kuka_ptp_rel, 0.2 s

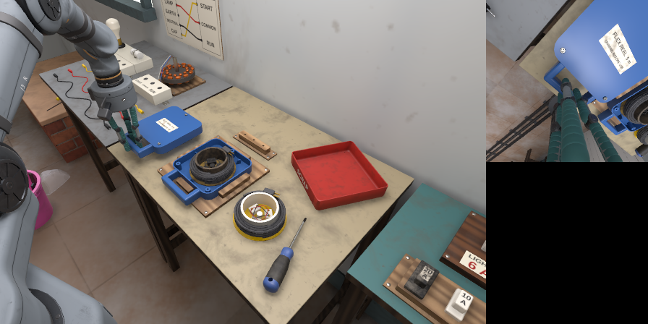R joints -46 19 58 75 -15 56 -56, 574 314 51, -2 -1 -100, 93 -38 -1, 25. Torso joints 799. Base. Camera 106 -282 594, 65 33 -68, 42 -91 -4

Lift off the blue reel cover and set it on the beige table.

PTP_REL {A1 -0.04, A2 -0.09, A3 2.54, A4 -0.51, A5 0.68, A6 -2.40, A7 0.85}
GRIP(0.5)
